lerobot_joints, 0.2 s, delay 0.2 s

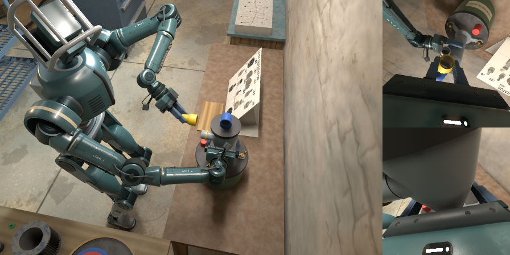R joints 61 8 -45 34 -64 73 -90, 620 8 231, 2 96 -28, 100 -2 -1, 108. L joints 114 24 -107 127 -131 71 -56, 453 -3 359, 74 -25 -62, 3 94 -34, 32. Torso joints 411. Base. Camera 641 -693 1198, -14 60 -78, 98 21 -1
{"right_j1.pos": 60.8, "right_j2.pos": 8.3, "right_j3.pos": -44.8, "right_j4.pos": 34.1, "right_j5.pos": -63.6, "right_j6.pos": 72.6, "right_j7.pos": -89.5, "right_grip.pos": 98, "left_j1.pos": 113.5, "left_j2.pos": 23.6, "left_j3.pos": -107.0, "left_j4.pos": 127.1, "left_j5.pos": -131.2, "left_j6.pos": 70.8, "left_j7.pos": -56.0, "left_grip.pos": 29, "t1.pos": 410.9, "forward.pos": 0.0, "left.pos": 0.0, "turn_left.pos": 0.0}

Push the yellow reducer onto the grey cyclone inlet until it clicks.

{"right_j1.pos": 60.7, "right_j2.pos": 8.0, "right_j3.pos": -44.9, "right_j4.pos": 34.0, "right_j5.pos": -63.7, "right_j6.pos": 72.3, "right_j7.pos": -89.5, "right_grip.pos": 98, "left_j1.pos": 113.5, "left_j2.pos": 23.6, "left_j3.pos": -107.0, "left_j4.pos": 127.1, "left_j5.pos": -131.3, "left_j6.pos": 70.8, "left_j7.pos": -56.0, "left_grip.pos": 0, "t1.pos": 410.9, "forward.pos": 0.1, "left.pos": 0.1, "turn_left.pos": 0.0}
